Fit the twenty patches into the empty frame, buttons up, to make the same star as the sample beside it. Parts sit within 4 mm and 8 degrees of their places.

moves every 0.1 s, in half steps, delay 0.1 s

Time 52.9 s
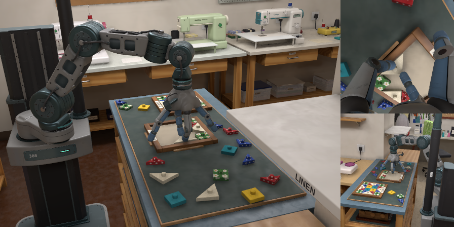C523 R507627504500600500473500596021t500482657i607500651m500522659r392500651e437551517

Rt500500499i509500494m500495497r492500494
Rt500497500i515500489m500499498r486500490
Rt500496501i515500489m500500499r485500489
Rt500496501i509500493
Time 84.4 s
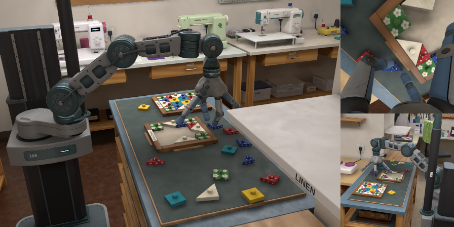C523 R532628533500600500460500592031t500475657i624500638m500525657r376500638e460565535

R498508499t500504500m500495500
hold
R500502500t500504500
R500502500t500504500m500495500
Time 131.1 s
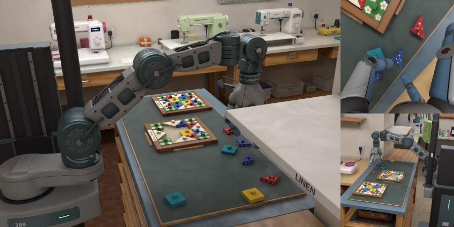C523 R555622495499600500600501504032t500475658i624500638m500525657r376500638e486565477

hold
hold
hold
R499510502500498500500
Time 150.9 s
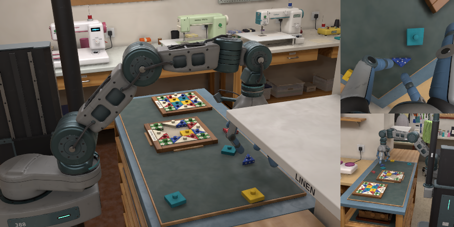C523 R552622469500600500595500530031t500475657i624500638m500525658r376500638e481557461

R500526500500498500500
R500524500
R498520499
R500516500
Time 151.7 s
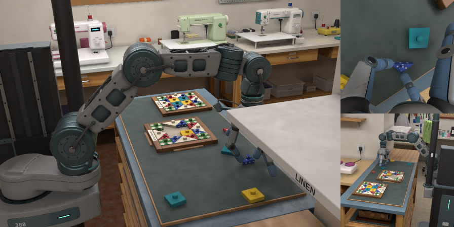C523 R552629469500600500595500531029t500476657i624500638m500524658r376500638e481557461

Rt500505500m500495500
R499504502t500505500m500495500
Rt500499500m500494500
Rt500503498m500496498
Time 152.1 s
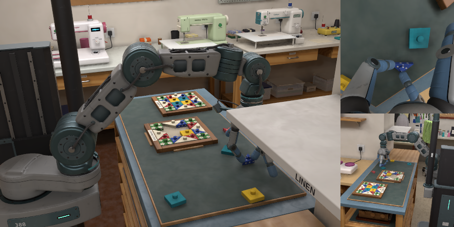C523 R552629469500600500595500531021t500480658i624500638m500520658r376500638e481557461

Rt500506497i497500503m500493496r503500503
Ri494500505r506500505
Ri493500506r507500506
R500500500i494500505r506500505
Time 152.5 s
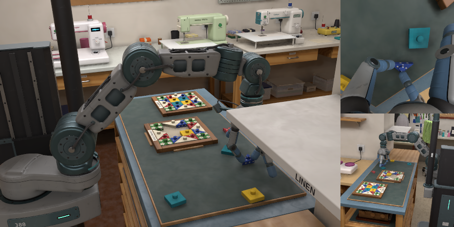C523 R552629469500600500595500531021t500479658i621500641m500519658r379500641e481557461

R500492500i493500505r507500505
R495478504500498500500
R486466512500492500500
R473458523500482500500t500505498i495500503r505500503
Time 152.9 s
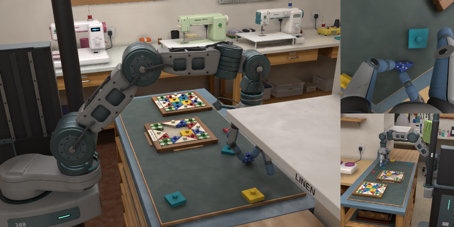C523 R552627470500600500595500532021t500480658i613500647m500520658r387500647e480557461

R461456536500470500500i495500503r505500503
R451460543500464500500
R446472547500462500500
R446484547499460502500
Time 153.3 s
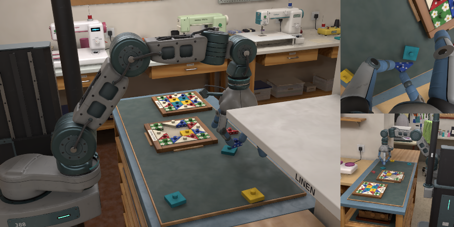C523 R545619476501600500588499548021t500480658i608500650m500520658r392500650e473551463

R446494547499460502500
R447498548502460501500
R446500547502460501500
R446500547500460500500
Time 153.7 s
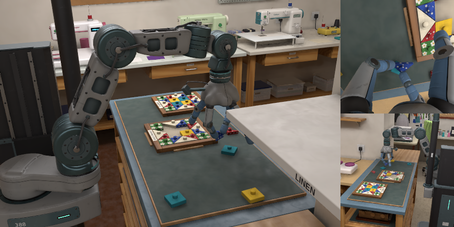C523 R532617488501600500567499574021t500480658i608500650m500520658r392500650e464546464

R444500548499460502500e465484514
R446500550499460502500e468486513
R447500548502460501500e470488510
R446500547502460501500e471490506
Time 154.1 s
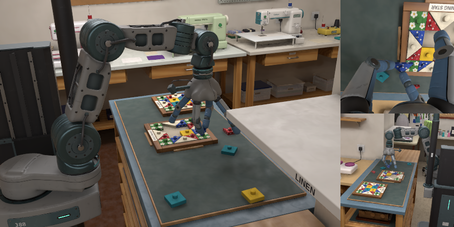C523 R521617498500600499543500590021t500480658i608500650m500520658r392500650e457542467

R446498547500460500500
R446500550499462502500
R447500548499462502500
R446502547502460501500
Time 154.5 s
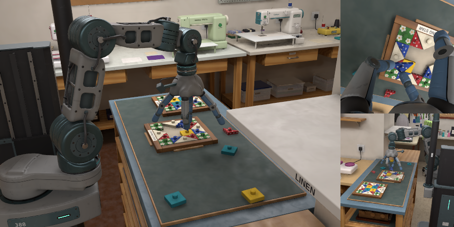C523 R511617506501600500519500598021t500480658i608500650m500520658r392500650e450540468

R446502547502460501500
R447506545500462500500
R452508544500464500500
R458510536499470502500
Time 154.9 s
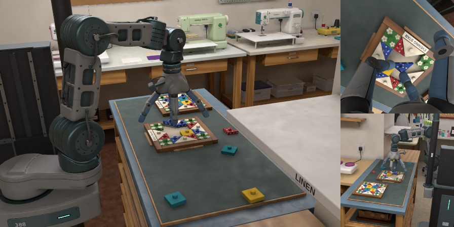C523 R498618517501600500487500599021t500480658i608500650m500520658r392500650e446539469

R471508526499478502500
R484506515502488501500
hold
hold
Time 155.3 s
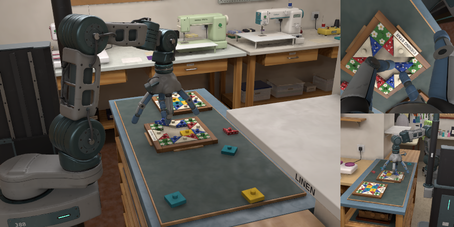C523 R493620522500600500474500596021t500480658i608500650m500520658r392500650e445539471

R501500498500500500500
hold
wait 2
R500504500
R500508500
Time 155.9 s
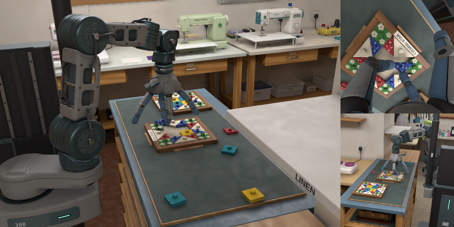C523 R493620522500600500474500596021t500480658i608500650m500520658r392500650e445539471

R498512499500502500500
R498512499
R498512499
R500510500
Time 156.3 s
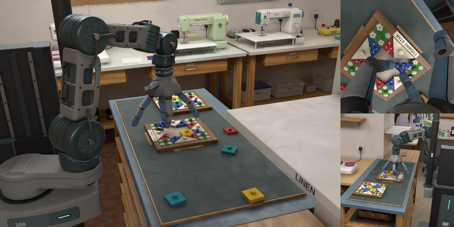C523 R493622522500600500475500597021t500480658i608500650m500520658r392500650e445539471

R500512500
R500512500
R500512500
R500510500
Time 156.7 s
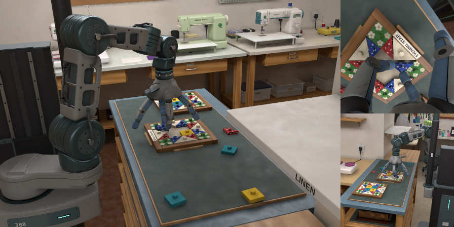C523 R493625522500600500475500597021t500480658i608500650m500520658r392500650e446539471

R494508501
R492506501
R489504502
R489504502
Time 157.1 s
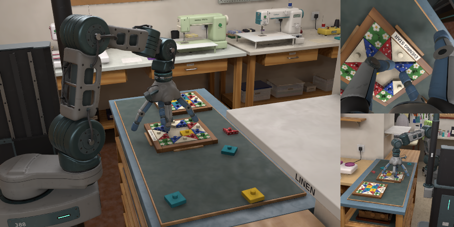C523 R492626522500600500475500597021t500480658i608500650m500520658r392500650e446540471

R490504503
hold
R499502502t500504498i501500500m500494497r499500500
Rt500501499i507500495m500498499r493500495
Rt500498499i514500490m500502499r486500490
